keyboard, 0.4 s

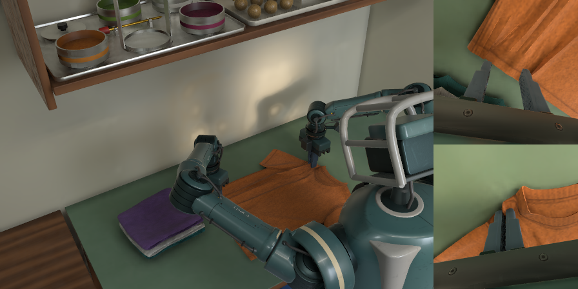R 291 1061 1312, 0 100 0, 49 0 -87, 3. L -57 1037 1123, 2 100 1, 81 -2 -59, 41. Base. Camera 1075, -2 59 80, 100 4 0

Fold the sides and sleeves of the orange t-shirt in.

R> x3 L> a2 r2 w1 q16 l1 x6
